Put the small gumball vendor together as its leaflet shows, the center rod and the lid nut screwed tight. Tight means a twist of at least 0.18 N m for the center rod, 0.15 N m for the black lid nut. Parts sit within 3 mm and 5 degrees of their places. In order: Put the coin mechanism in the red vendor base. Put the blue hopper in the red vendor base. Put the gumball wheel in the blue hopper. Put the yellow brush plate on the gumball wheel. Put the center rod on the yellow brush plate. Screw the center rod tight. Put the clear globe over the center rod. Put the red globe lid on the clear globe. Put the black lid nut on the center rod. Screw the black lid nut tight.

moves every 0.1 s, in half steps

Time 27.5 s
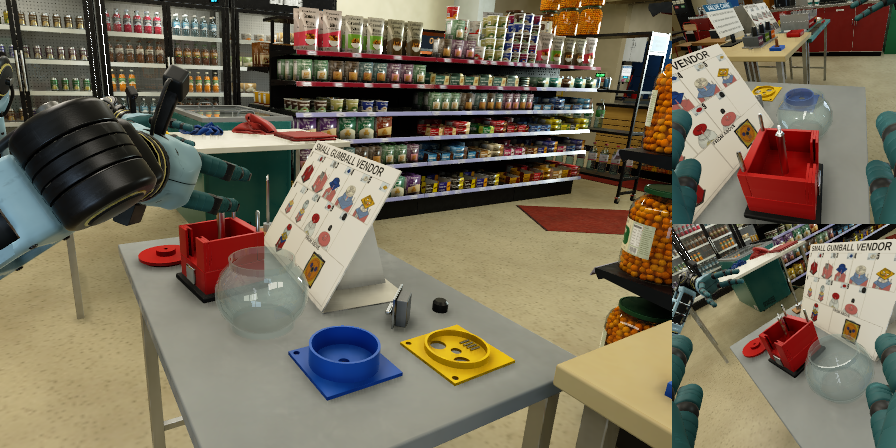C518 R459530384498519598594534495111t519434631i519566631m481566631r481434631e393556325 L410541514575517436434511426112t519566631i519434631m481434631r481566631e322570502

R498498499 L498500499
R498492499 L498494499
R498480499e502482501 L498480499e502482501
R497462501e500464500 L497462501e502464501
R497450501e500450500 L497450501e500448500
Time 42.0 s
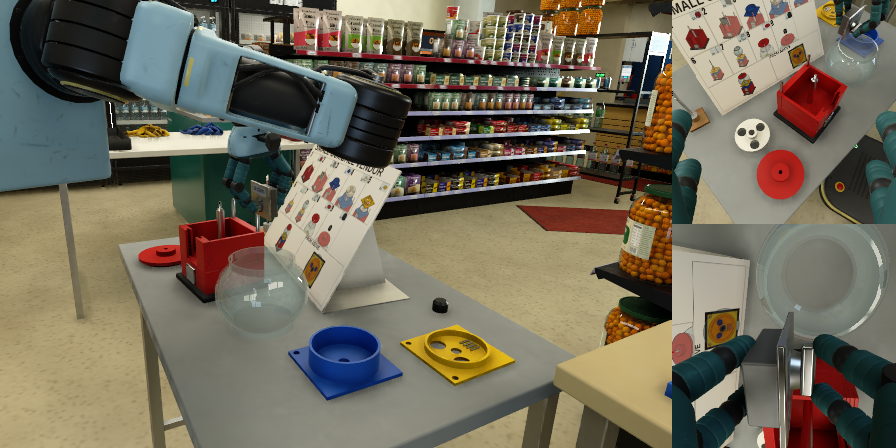C518 R469557460512599508418514445034t519475630i519526631m481526631r481476631e509516394 L392514521575563481475500403112t519566631i519434631m481434631r481566631e317535492

R378486559500496500500e456444623
R379494561501496502500e445464613
R381504563501494502500
R385520562501494502500
R392536562501494502500
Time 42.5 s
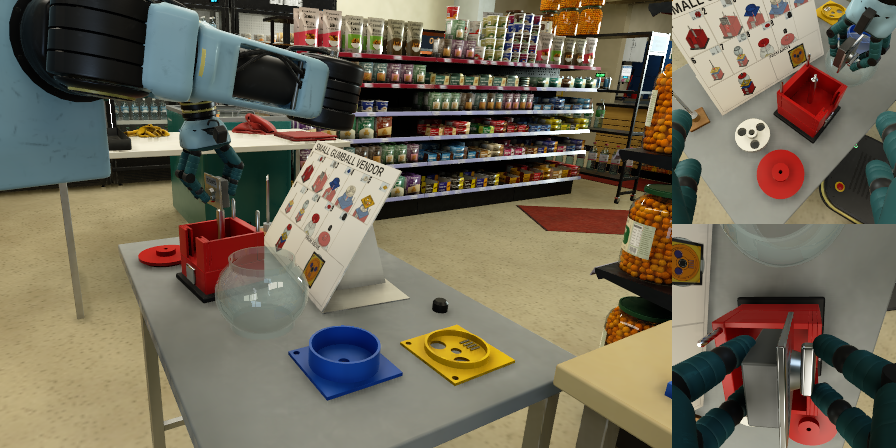C518 R445558473512599507420514442034t519475630i519526631m481526631r481476631e498510417 L392514521575563481475500403112t519566631i519434631m481434631r481566631e317535492

R410554552
R432566539503496501500
R459566521
R478556510
R489536502
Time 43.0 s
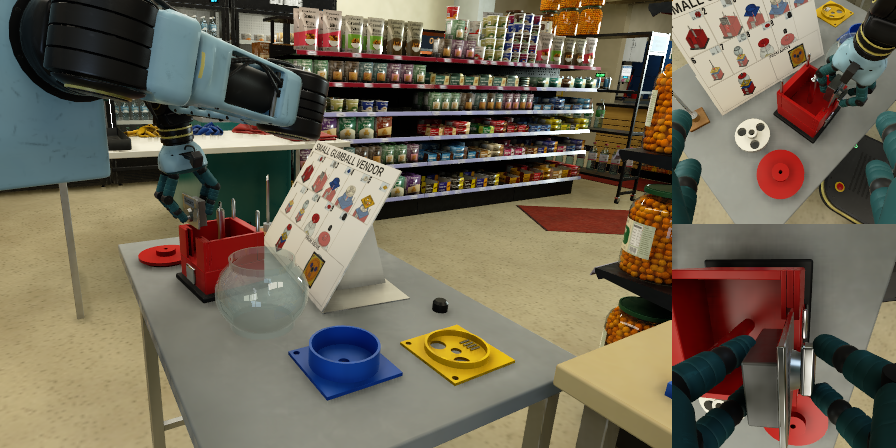C518 R434570480512599508421514440034t519475630i519526631m481526631r481476631e487515426 L392514521575563481475500403112t519566631i519434631m481434631r481566631e317535492

hold
hold
R501500497
hold
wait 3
R503498501499500503500
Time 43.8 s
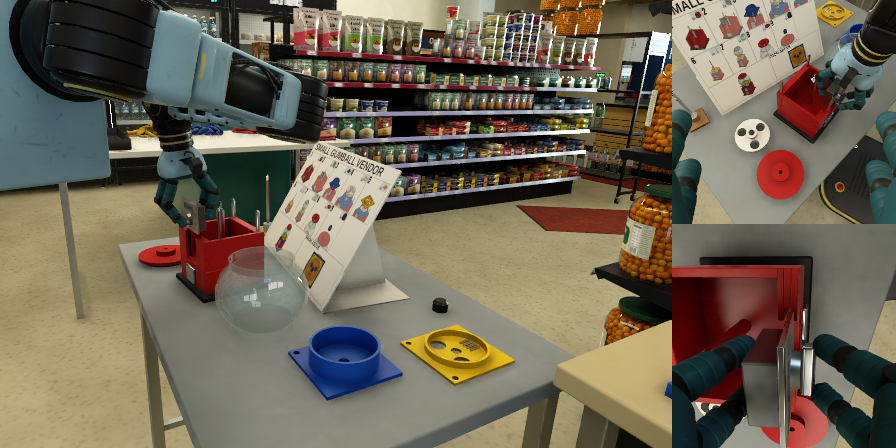C518 R434572480512599508421514440034t519475630i519526631m481526631r481476631e486516426 L392514521575563481475500403112t519566631i519434631m481434631r481566631e317535492

R507498503498502504500
R507500503
R506504501
R502508499
R501512497
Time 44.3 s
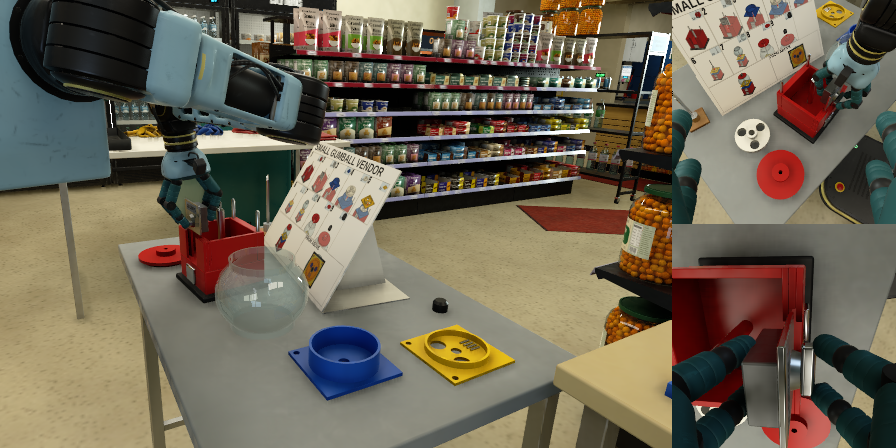C518 R435573480510599507420512441034t519475630i519526631m481526631r481476631e487516426 L392514521575563481475500403112t519566631i519434631m481434631r481566631e317535492

R499512496
R499514496
R501514497
R501514497
R499512498
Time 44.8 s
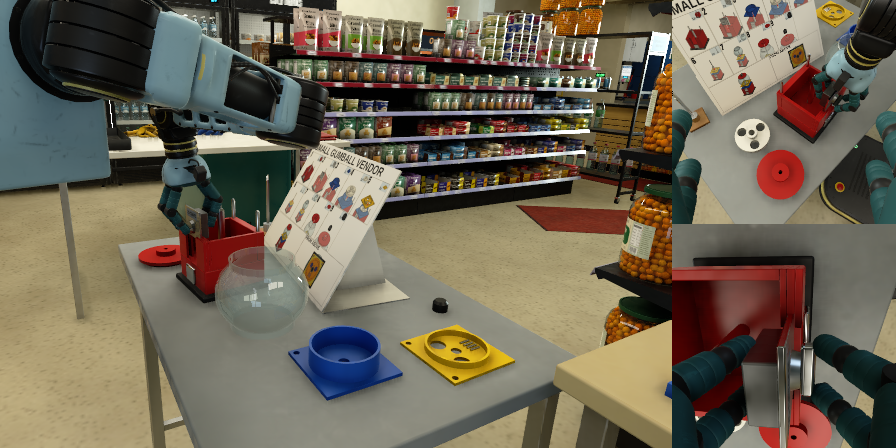C518 R435576480510599507420512441034t519475630i519526631m481526631r481476631e486518426 L392514521575563481475500403112t519566631i519434631m481434631r481566631e317535492

R498512497
R501512497
R501512497
R501512497
R501514497
